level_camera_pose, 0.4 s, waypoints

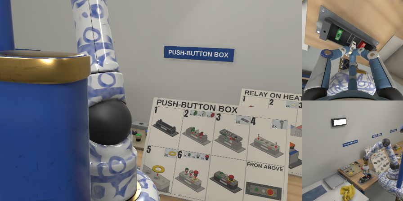R -152 366 921, 7 100 -3, 90 -8 -43, 7, tips 0 -17 147, 6 5 145, -8 5 144. Base. Camera 468, 1 23 97, 100 -3 0
R462591480507600497590492457007t500500500i500500500m500500500 B500500500

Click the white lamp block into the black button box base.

R462599481507600495590492458000t501518491i494485492m502490496
